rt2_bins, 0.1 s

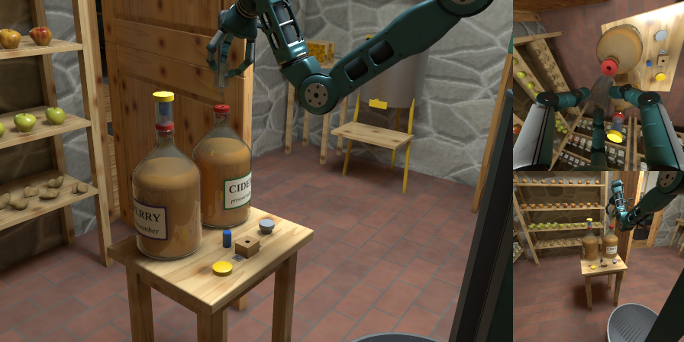R 585 -191 429, 38 -7 -92, -31 93 -20, 34, tips 0 -24 151, 23 13 151, -22 13 151. Base. Camera 298 989 656, 15 -91 -39, -98 -17 3

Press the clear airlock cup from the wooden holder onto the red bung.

0 128 127 127 128 128 127 223 128 130 126 125 126 125 130 126 125 128 128 128
